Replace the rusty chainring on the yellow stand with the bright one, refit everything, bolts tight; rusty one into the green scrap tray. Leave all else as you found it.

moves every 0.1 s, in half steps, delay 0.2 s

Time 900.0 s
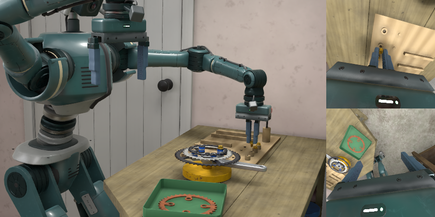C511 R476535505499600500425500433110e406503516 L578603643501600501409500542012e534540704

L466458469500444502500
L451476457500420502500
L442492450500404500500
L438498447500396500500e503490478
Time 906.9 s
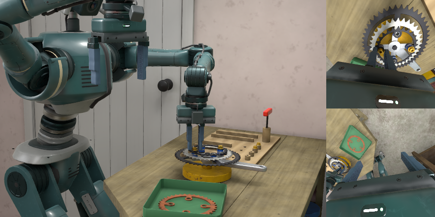C511 R476535505499600500425500434110e406503516 L526600597500600500600500507020e534538671

L500500500500486500500
L500500500500468500500
L500500500498440500500
L500500500498416500500e500496500
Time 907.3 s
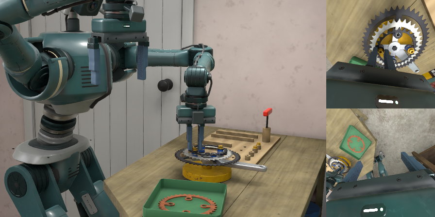C511 R476535505499600500425500434110e406503516 L526600597500600500598500519020e534538671

L500500500500404500500
L500500500500398500500
L500500500500398502500e500496500
L500500500500398502500
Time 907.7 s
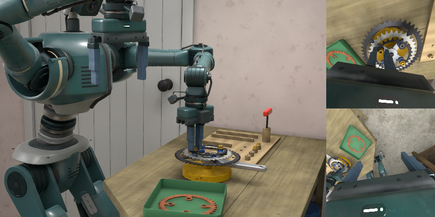C511 R476535505499600500425500434110e406503516 L526600597501600500570500571020e534538671

L500500500500398500500
L500500500500398500500e499494496
L500500500500398500500
L500500500500396500500
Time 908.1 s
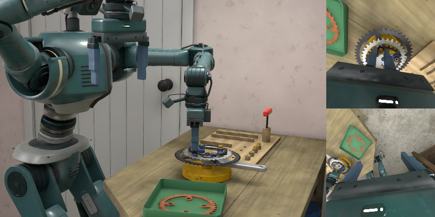C511 R476536505499600500425500434110e406504516 L526600597501600499491501600020e534537671

L500498500500396500500
L500500500500398502500e500496500
L500500500500398502500
L500500500500398500500
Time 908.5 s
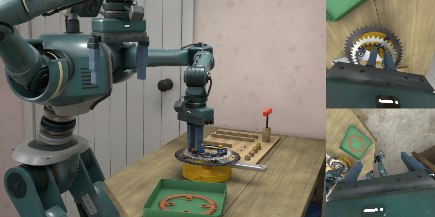C511 R476535505499600500425500433110e406504516 L526600597500600499423501564020e534537671

L500502500500398500500e500498500
L500500500500398500500
L500500500500398500500
L500500500500398502500e499494496
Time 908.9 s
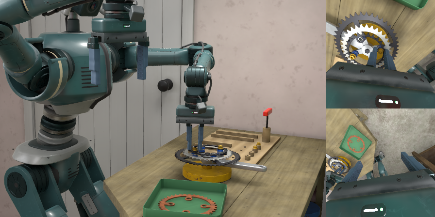C511 R476535505500600500425500434110e406503516 L526600597501600500400501492020e534536671

L500500500500398502500
L500498500500398500500
L500500500500398500500
L500500500500396500500e500496500
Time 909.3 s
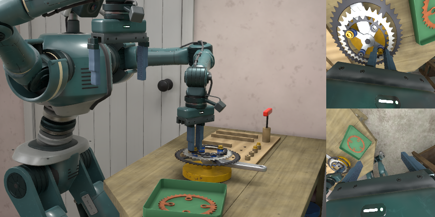C511 R476535505499600500425500434110e406504516 L526600597500600500435500424020e534535671

L500500500500396500500
L500500500500398500500e500492502
L500502500500398500500
L500500500500398500500
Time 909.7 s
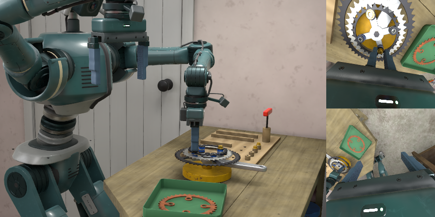C511 R476535505500600500425500433110e406503516 L526600597501600500497500400020e534535671

L500500500500402500500e500494502
L500500500498408500500
L500500500498430500500
L500500500500454500500
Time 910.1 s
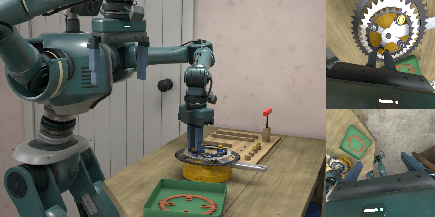C511 R476535505499600500425500434110e406504516 L526600597501600500573499431020e534533671

L500500500500478500500
L500500500500494500500
L500500500
hold
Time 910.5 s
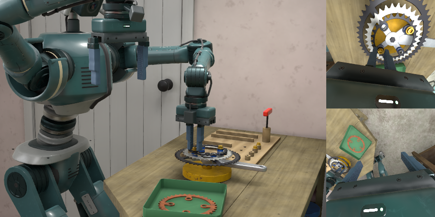C511 R476535505499600500425500434110e406504516 L526600597501600500586499448020e534534671

hold
L500498500
L500498500500500500480
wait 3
L500500500500502500500
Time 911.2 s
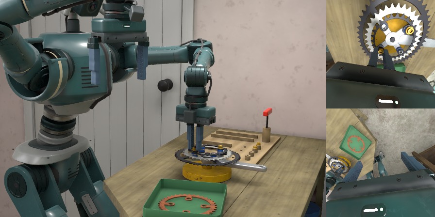C511 R476535505499600500425500434110e406504516 L526600597501600500586499448013e534534671

L500500500500516500500
L500500500500534500500
L500500500500560500500e500500500
L500500500500582500500
